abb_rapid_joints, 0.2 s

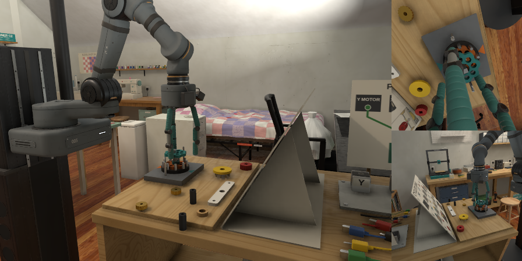R joints -28 31 15 120 -14 53 52, 494 57 89, -1 0 -100, -93 -36 1, 75. Torso joints 729. Base. Camera 891 -716 330, -40 90 -20, 92 40 -2
MoveAbsJ [-28.0,31.2,15.2,120.1,-14.0,52.6,51.8], vmax, fine, tool0;
g_MoveTo 75.3;
Set_torso [729.3];
Set_base [0.0,0.0,0.0];

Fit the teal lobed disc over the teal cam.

MoveAbsJ [-28.3,31.7,16.4,121.2,-13.1,49.6,52.5], vmax, fine, tool0;
g_MoveTo 71.5;
Set_base [-0.2,0.0,0.0];
